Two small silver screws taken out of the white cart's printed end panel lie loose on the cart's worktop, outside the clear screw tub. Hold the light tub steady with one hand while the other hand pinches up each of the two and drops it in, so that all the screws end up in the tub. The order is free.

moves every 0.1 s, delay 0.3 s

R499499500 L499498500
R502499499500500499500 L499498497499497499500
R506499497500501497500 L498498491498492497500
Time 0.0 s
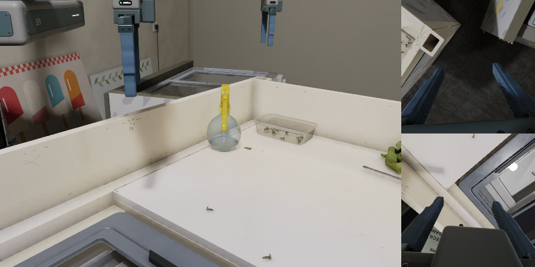C520 R473535398500600500510500400080e453472415 L559535572500600500491500600080e534472570

R510498494500502496500 L498498484497487496500
R513498492499502496500 L497498480496484496500
R515498490499502495500 L498498478496483496500
R516498491500502495500 L498497478495482496500
R515498491500502495500 L498497478495482496500
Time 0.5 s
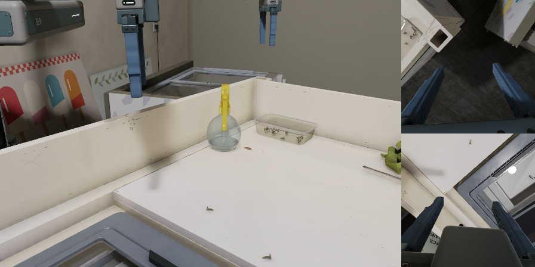C520 R477535396503600499508499400080e454472413 L559535567504600497477504597080e532472568

R515497491499502495500 L498497478494482496500
R515497491499502495500 L498496478494482496500
R515497491499502496500 L498496478494482496500
R515497491499503496500 L498496478493482497500
R515497491500503495500 L498495478493482497500
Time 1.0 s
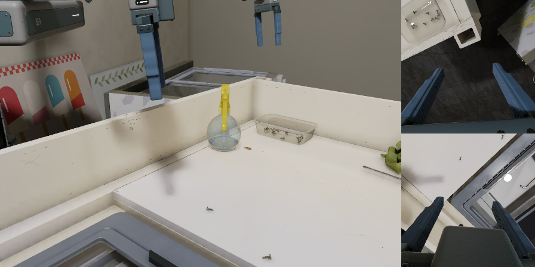C520 R486535391512599498504497400080e458472409 L558534555513599491447515584080e526472561

R515496492500502495500 L498495478493483497500
R515496491500502495500 L498495478492483498500
R515496491499502495500 L498494478492483498500
R515496491499502495500 L498494478492483498500
R515496492500502495500 L497494478491483498500
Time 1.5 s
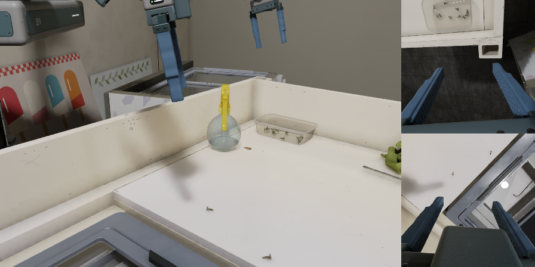C520 R496534386521598497499497400080e463472404 L558533542523596484422528556080e518472553

R515496491500502495500 L498493479491483498500
R515496491500502495500 L498493478491483499500
R515495492500502495500 L498493478490483499500
R515495492500502495500 L498493478490484499500
R515495491499502496460 L497492478490484499465
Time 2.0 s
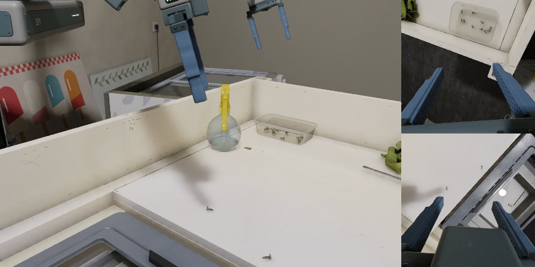C520 R505532381529596495495497400080e467472400 L558530530532592478410537524080e513472546

R515495491499502496460 L498492478490484500500
R515494492500502495460 L498492479489484500500
R516494492500502495460 L498492479489484500500
R515495491500502495466 L497491478489485500500
R515494491500502495500 L498491478488485500500
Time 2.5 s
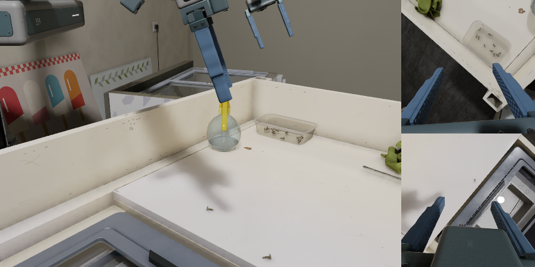C520 R513531376535593494492497400069e470472397 L557528519539588473408538493072e508472540

R515494491500502495500 L498491478488485500500
R515494492500502495500 L498490478488485501500
R515493492500502495500 L498490479487485501500
R515493492500502495500 L498490479487486501500
R515493491500502495500 L497490479487486501500
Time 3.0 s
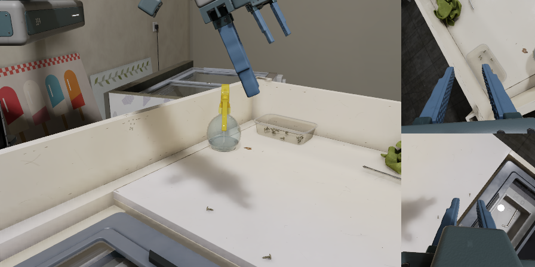C520 R522529370544590493487498401028e475472392 L557523506548581467416531456045e502472531

R513494492500502496500 L497490481488488501500
R510494494500501496500 L498492485491491501500
R506495497 L499494491494494500500
R501497500
hold
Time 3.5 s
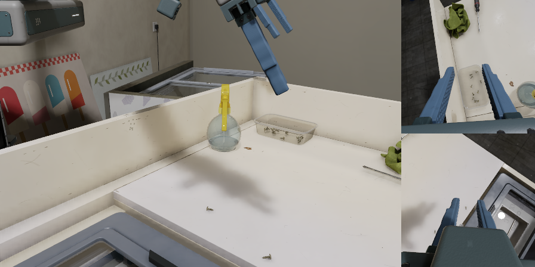C520 R530527366550586491484499401028e479472389 L556520496554575462427518434045e499472526

hold
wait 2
L498499501
R499501501 L498501501
R499505501e500507500 L498506501e500507500
R498510501e500512500 L498511501e500512500
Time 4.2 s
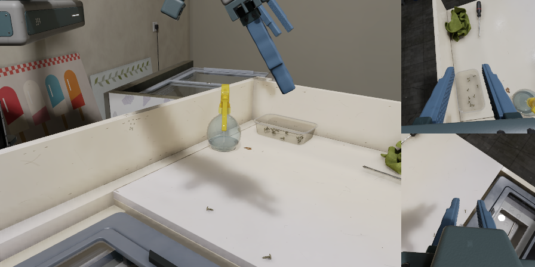C520 R531526366551586491484500401028e480472388 L557519494555574462430516430045e498472524

R498515501e500517500 L499515501e501517500
R498519501e501520499 L499520501e501520500
R499523501e502522499 L499524501e502522499
R499527501e504523499 L498527501e503523498
R499526501e504522499 L498526501e503522499
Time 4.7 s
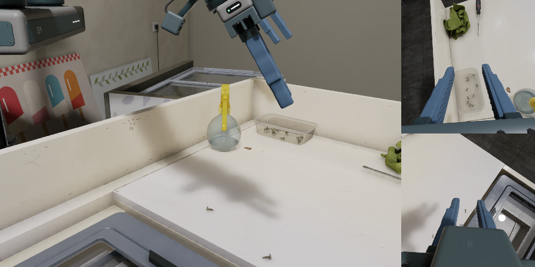C520 R531533366551586491484500401028e479479388 L556526494555574462430516430045e498479524

R498525501e502522499 L499525501499500499500e502522500
R498525501500501498500e501522499 L499525502e502522500
R498525501e501522499 L498525502e501522500
R499525501e501522500 L498524501e500522500
R499524501e501522500 L498524501e500522500
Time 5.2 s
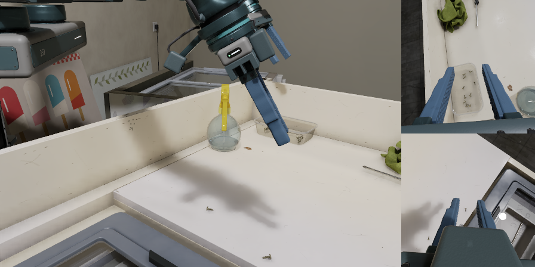C520 R531547365550586492484500401028e480492388 L557539494554575462430515431045e499492524

R499524501e500522500 L499524501e501522500
R498524501e500522500 L499524501e501522500
R498524501e500522499 L499524501e501522500
R499525501e501522499 L498525501e501522499
R499525501e501522499 L498525501e501522499
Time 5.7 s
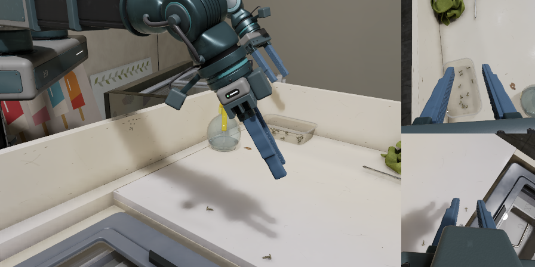C520 R531558365550586491483500401028e480502388 L556551494554575462430515431045e498502524

R499524501e500522500 L499524501e500522500
R498524501e500522500 L499524501e501522500
R498524501e500522500 L499524501e500522500
R499525501e501522499 L498524501e500522500
R499524501e501522499 L498524501e500522500
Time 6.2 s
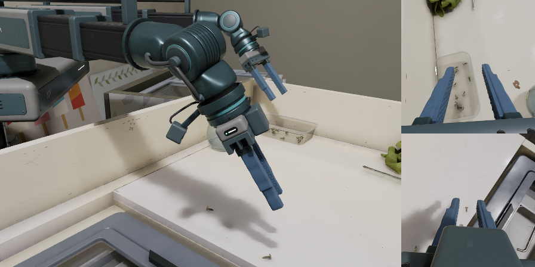C520 R531571365550586491483500401028e480517388 L556564494554575462430515431045e498517524

R499525501e501522499 L499524501e501522499
R498524501e500522500 L499523501e501522500
R499521501e498522500 L499520501e499522501
R499515501e496520500 L499515501e498520502
R499509501e498513500 L498509501e499513501
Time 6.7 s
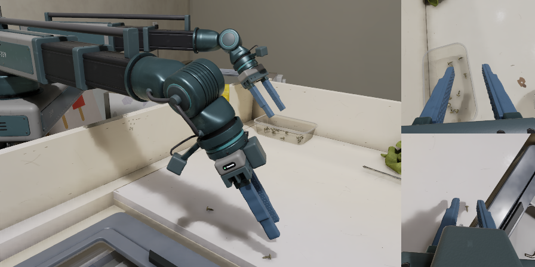C520 R531584366550586492483500401028e480530388 L556577494554575462430515431045e498530524

R498503501e499505500 L498503501e500505500
hold
hold
hold
R500500500500498501500 L500507501504497504500
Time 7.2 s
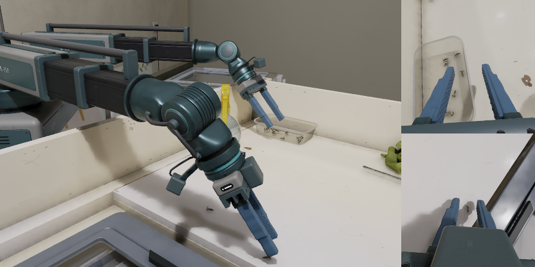C520 R531589366551586491483500401028e480535388 L556582494555574461430516430045e498535525

R500502500500496503500 L501515502509493509500
R500504500501495505500 L503518502510492511500
R500504501501494506500 L502515503509492511460
R500503501501495505500 L500508503506495507460
R500502501500496504500 L499502502503498502460
hold
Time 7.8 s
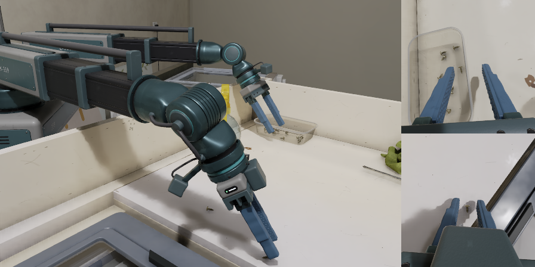C520 R531591365548588494488500401028e482535386 L557587494549583473434516427045e502535519

R499499502500499501500
L499498501499500500470
hold
hold
hold
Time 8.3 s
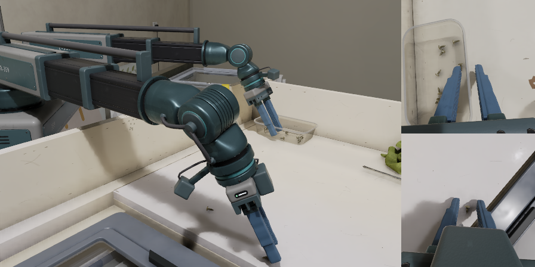C520 R532592365542591497494500400028e486535384 L558590495545587480436516425015e505535515

hold
hold
hold
hold
hold
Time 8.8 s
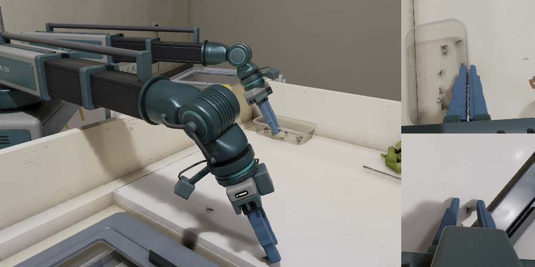C520 R532592365542591498494500400028e486535384 L558590495546587480437516424002e505535515

R498498501
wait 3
R499499501
R499501502500500503500
R499503502500500505500
R499503501500500506500
R499503501500500505500
R499501500500500504500
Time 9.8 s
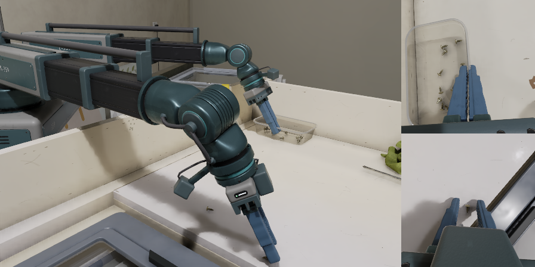C520 R531593366541591498494500400028e486535384 L558590495546587480437517424002e505535515

R499500501
R499500501500500502500
R499500501500500503500
R499500500500500503500
R499500501500500502500
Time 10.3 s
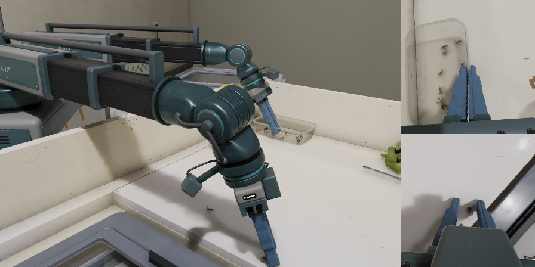C520 R532595366533594498494500400028e491535384 L558590495546587480437517424002e505535515

R499498501500500500500 L499499501500500500500
R499499501
hold
hold
hold
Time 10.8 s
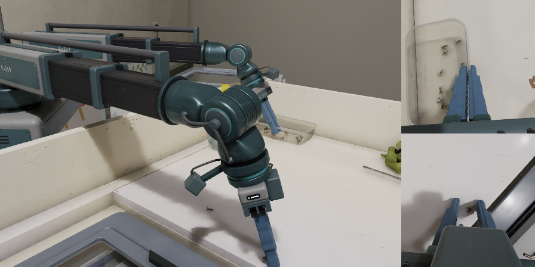C520 R531595366530595498494500400028e493535383 L558590495546587480437517425002e505535515

hold
R499498501500500499480
R499497501500500497500
R499496501
hold
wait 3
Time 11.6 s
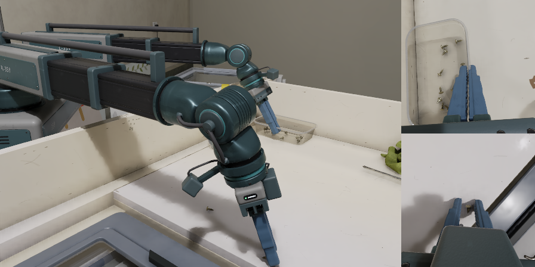C520 R532595366533594498494500400009e491535384 L558590495546586481437517425002e505535515

hold
R499494501500500495500
R500489503499500490500
R502485509500498486500
R506482517501494484500
R513483529503490486500
R518485541504488489500
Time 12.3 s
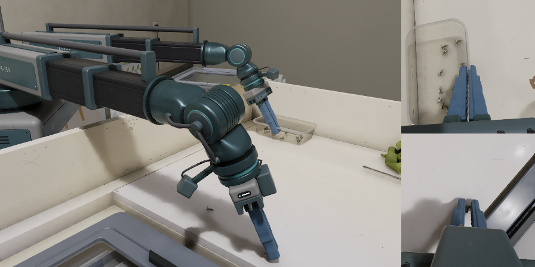C520 R532593366542591497494500400009e487535384 L558590495546586481437517424002e505535515

R522488548505486492500
R521490551505485495500
R521492553506485497500
R520493554506486498500
R519493553506486499500
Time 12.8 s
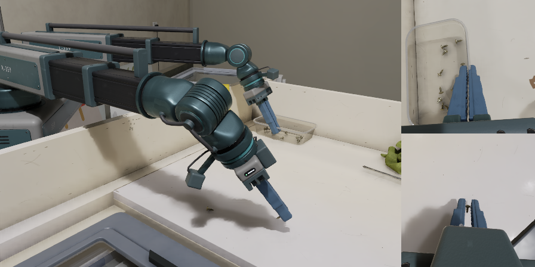C520 R541586385558580514515506401009e483535392 L558590495546586481437517425002e505535515

R518494553506485499500
R517494553506485500500
R515494554506485501500
R514494554505485501500
R514495554505485502500
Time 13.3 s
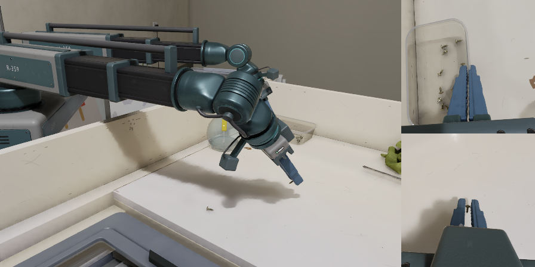C520 R552584413553577537541515410009e495535402 L558590495546586481437517425002e505535515

R513495554505485503500
R512494554505486503500
R511494554505486503500
R510494554504485503500
R510495553504485504500
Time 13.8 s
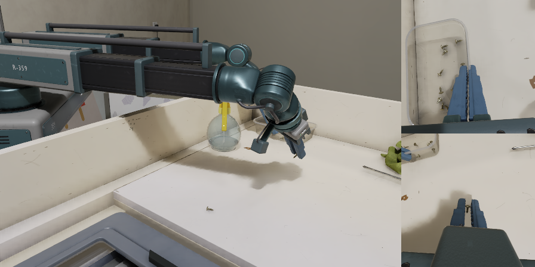C520 R561582445535574558564526428009e515535418 L558590495546586481437517425002e505535515

R509495553503486504500
R507495554503486504500
R506495554502486505500
R505498553500486505500
R505502551498486505500
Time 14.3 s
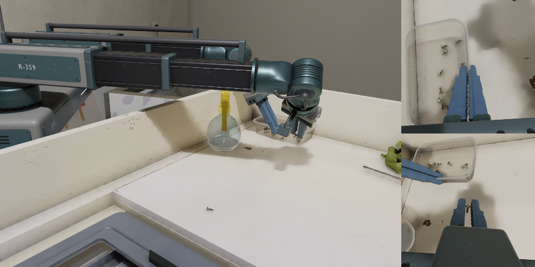C520 R566580470515571568577535447009e529535432 L558590495546586481437517425002e505535515

R503508545493486504500
R502513537490487503500
R501512527490490502500
R500509518492493501519
R500504509495496500500
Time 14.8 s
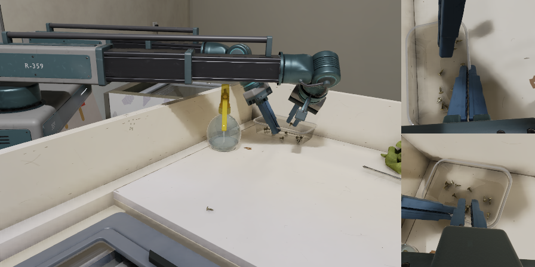C520 R569583497491575565585540466009e547535456 L558590495546586481437517425002e505535515

hold
hold
R499498500
hold
hold
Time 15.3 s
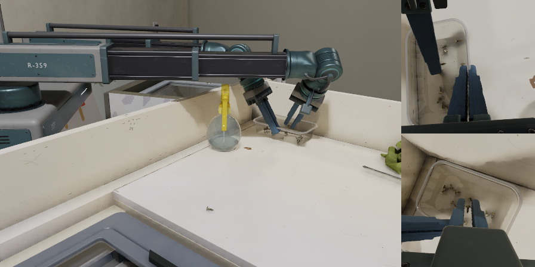C520 R569587503484581556588538470026e553535469 L558590495546586481437517425002e505535515

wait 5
R499494493503503499500
R498489486507507499500
R497485478510511499500
R497483473511513498500
R496486462509514496500
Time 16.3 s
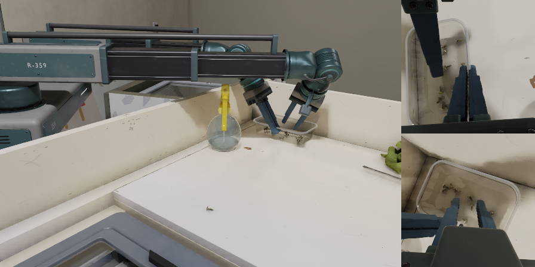C520 R569585500488579561586538467028e551535464 L558590495546586481437517425002e505535515

R494490454505515495500
R491496450501516494500
R489499450498517495500
R486501450497517495500
R484502450496517495500
